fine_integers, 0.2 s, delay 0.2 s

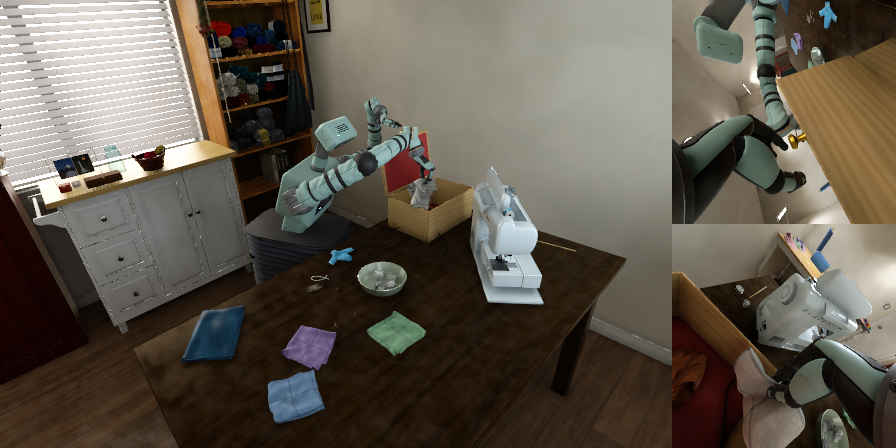R 584 104 240, -9 3 -100, 89 -45 -9, 0, tips 14 28 105, 18 40 105, 3 41 105. L 404 336 413, 93 -8 -37, 4 99 -11, 22, tips 13 -15 104, 13 -63 105, 5 -37 62. Base. Camera 852 -1369 845, -38 80 -47, 92 39 -8
58352,10438,23991,-26124,-16068,874,38,1356,2773,10483,1802,4018,10488,271,4123,10450,40408,33608,41295,-342,19473,-1361,2228,1281,-1510,10415,1273,-6331,10507,539,-3664,6236,0,0,0

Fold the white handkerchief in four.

58701,13701,17822,-26069,-16171,780,0,1428,4625,9788,1618,2896,9972,355,3731,10205,40434,33613,41280,-334,19466,-1372,2199,1292,-1507,10390,1263,-6316,10499,538,-3665,6188,6,9,2
